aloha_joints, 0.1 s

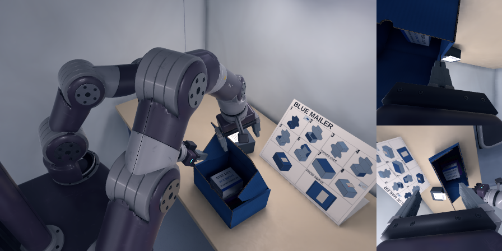R joints -27 39 -16 106 -10 34 -40, 510 19 379, 31 5 -95, -92 26 -28, 94. L joints -2 32 58 96 3 -58 2, 489 183 169, 79 2 -61, -3 100 -2, 2. Torso joints 906. Base. Camera 77 -409 951, 38 65 -66, 85 -53 -3
[-0.038, 0.565, 1.009, 1.670, 0.053, -1.019, 0.033, 0.02, -0.478, 0.684, -0.279, 1.844, -0.175, 0.596, -0.705, 1.00, 0.906, 0.000, 0.000, 0.000]

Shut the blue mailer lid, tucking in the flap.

[-0.036, 0.566, 1.011, 1.669, 0.049, -1.025, 0.038, 0.00, -0.467, 0.792, -0.297, 1.661, -0.163, 0.694, -0.871, 1.00, 0.906, 0.000, 0.000, 0.000]
